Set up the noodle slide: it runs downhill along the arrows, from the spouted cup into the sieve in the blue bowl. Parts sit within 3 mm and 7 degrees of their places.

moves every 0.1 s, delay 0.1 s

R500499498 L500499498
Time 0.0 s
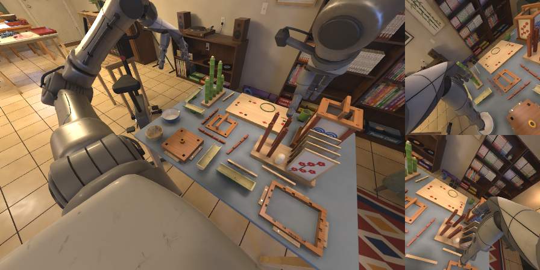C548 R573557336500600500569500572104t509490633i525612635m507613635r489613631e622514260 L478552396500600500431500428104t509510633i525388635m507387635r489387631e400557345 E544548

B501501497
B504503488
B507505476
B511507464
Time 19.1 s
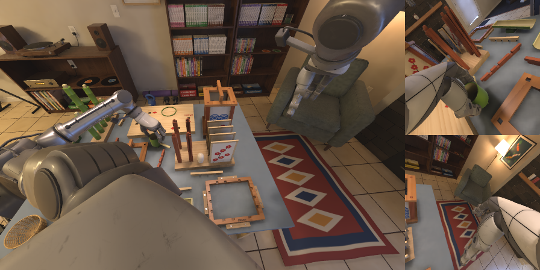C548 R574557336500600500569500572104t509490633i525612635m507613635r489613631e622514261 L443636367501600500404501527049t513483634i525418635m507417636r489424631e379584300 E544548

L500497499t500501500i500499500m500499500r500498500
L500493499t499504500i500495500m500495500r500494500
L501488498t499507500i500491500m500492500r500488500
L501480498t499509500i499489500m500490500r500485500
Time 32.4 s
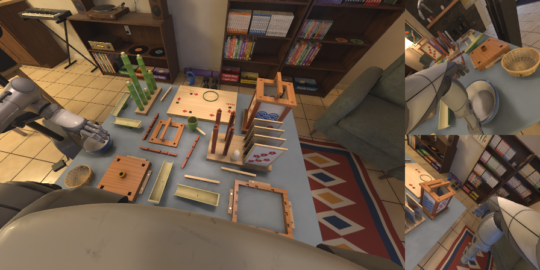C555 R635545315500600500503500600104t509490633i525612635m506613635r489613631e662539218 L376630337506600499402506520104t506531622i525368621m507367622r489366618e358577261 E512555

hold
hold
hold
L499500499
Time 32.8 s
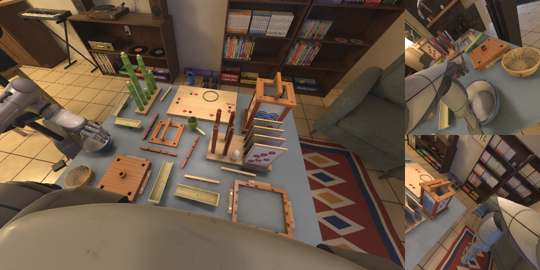C555 R635545315500600500503500600104t509490633i525612635m506613635r489613631e661539218 L377630337505600499402505520104t506531622i525368621m507367622r489366618e358577261 E512555

hold
hold
L500499499
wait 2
L500505499
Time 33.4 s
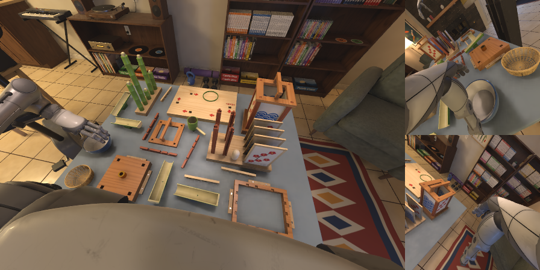C555 R635545315500600500503500600104t509490633i525612635m506613635r489613631e661539218 L376630337505600499402505519104t506531622i525368621m507367622r489366618e358577261 E512555

L501513499
L501518499
L500518499
L500515499
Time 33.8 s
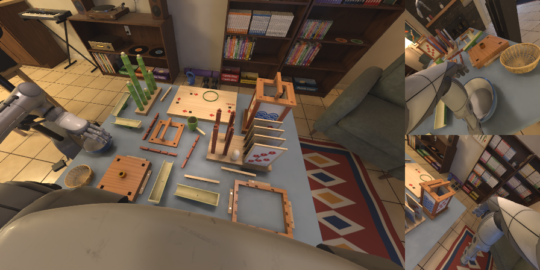C555 R635545315500600500503500600104t509490633i525612635m506613635r489613631e661539218 L376634337505600499402505520104t506531622i525368621m507367622r489366618e359580261 E512555

L500510500
L501505499
hold
hold
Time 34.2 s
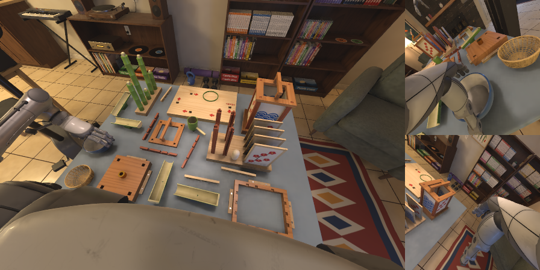C555 R635545315500600500503500600104t509490633i525612635m506613635r489613631e662539218 L376641337505600499402505520104t506531622i525368621m507367622r489366618e360583261 E512555

hold
Lt500498503i500501502m500502503r500504503
Lt501494504i500503503m500504504r500506504
Li500504504m500505504r500506504
Lt501496502i500506504m500506504r500505504
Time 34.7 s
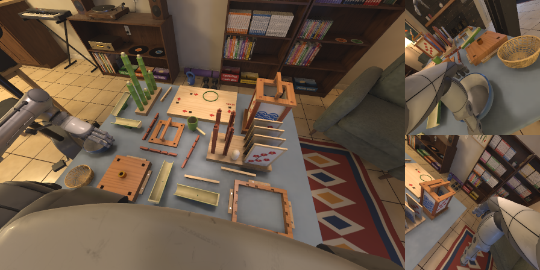C555 R635545315500600500503500600104t509490633i525612635m506613635r489613631e661539218 L376641337505600499402505519104t506529624i525369622m507369624r489370620e360583261 E512555

Lt500498501i500505504m500506504r500504503
Li500506504m500505504r500504503
Lt500499499i500505503m500505503r500505503
Lt500497500i500506503m500505503r500505503
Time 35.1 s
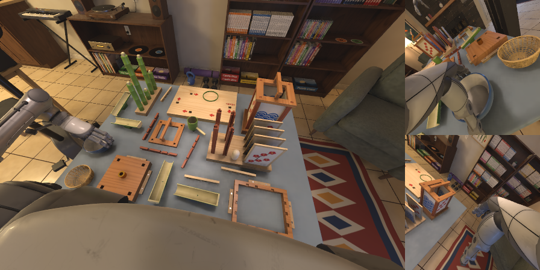C555 R635545315500600500503500600104t509490633i525612635m506613635r489613631e661539218 L376641337505600499402505519104t507524627i525375628m507376629r489375624e360583261 E512555

Lt501496501i500505503m500506503r500504503
Lt501495502i500499500m500505503r500504503
Lt501495503m500505503r500504503
Lt501495503m500505503r500505503
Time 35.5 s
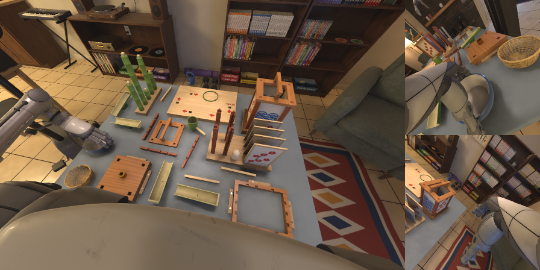C555 R635545315500600500503500600104t509490633i525612635m506613635r489613631e661539218 L376641337505600499402505520104t508520627i525380630m507383633r489381628e360583261 E512555

Lt501495503i500499499m500500499r500506502
Lt501495503m500499499r500506501
Lt500498500i500503501m500502500r500502500
Lt500492502i500506503m500505502r500502501
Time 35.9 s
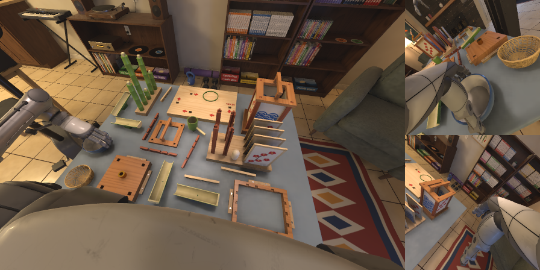C555 R635545315500600500503500600104t509490633i525612635m506613635r489613631e661539218 L376641337505600499402505520104t508516630i525377629m506384633r489387631e360583261 E512555

Lt500486502i500508503m500508502r500503501
Lt500485503i500508503r500504501
Lt499487503m500508502
Lt499488502m500508501r500505501
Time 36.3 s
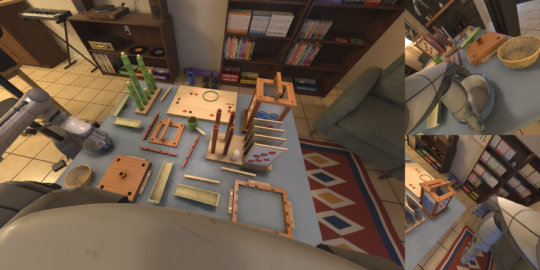C555 R635545315500600500503500600104t509490633i525612635m506613635r489613631e662539218 L376641337505600499402505519104t509512631i525383631m506385634r488387631e360583261 E512555

Lt499488502
Lt499487502
Lt498489502
L500496499t498489502i499506502r501506501
L500489499t498489502
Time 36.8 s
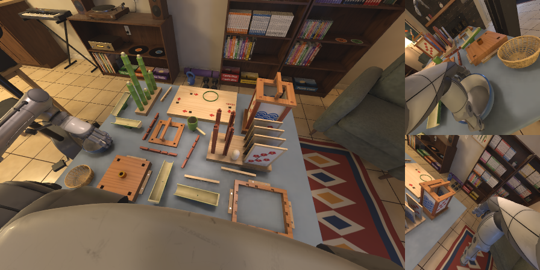C555 R635545315500600500503500600104t509490633i525612635m506613635r489613631e662539218 L376641337505600499402506519104t509511631i525383631m506385634r488387631e360583261 E512555

L500481499t498488502
L500474499t498488502
L505470502500499500500t498488502e495483502
L516470509500497500500t498488502
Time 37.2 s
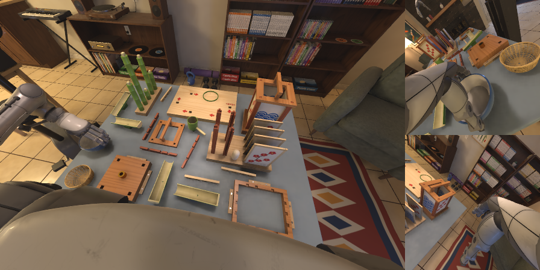C555 R635545315500600500503500600104t509490633i525612635m506613635r489613631e662539218 L376634337505600499402505520104t509511631i525383631m506385634r488387631e358579261 E512555

L527473516500495500500t497488502
L537482522500493500500t497488502
L543490525500492500500t497488502
L545493526501492499500t497488502
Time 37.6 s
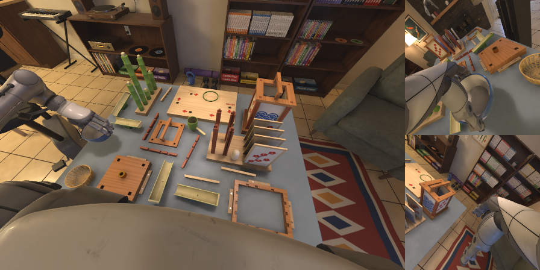C555 R635545315500600500503500600104t509490633i525612635m506613635r489613631e662539218 L385624342505600499401505514104t509512631i525383631m506385635r488387631e358576265 E512555

L546493526501492499500t497488502
L545495526501492499500t497488502
L545497527501492499500t497488502
L546498527501491499500t497488502
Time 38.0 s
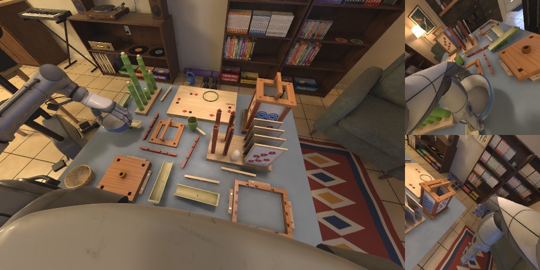C555 R635545315500600500503500600104t509490633i525612635m506613635r489613631e661539218 L406621356505600499400505501104t509512631i525383631m506385635r488387631e361579275 E512555

L546499527501491499500t497488502
L546499527501492499500t496488502
L546499527501492500500t496488502
L546499526502492500500t496488502
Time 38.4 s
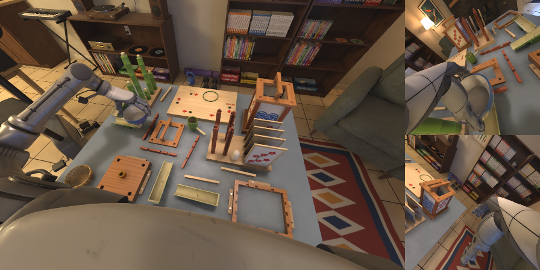C555 R635545315500600500503500600104t509490633i525612635m506613635r489613631e661540218 L426621368505600499401505488104t509512631i525383631m506385635r488387631e368584288 E512555

L546500526502492499500t496488502
L545500527501492499500t496488502
L545500527501491499500t496488502m501508501
L546500527501491500500t496488502
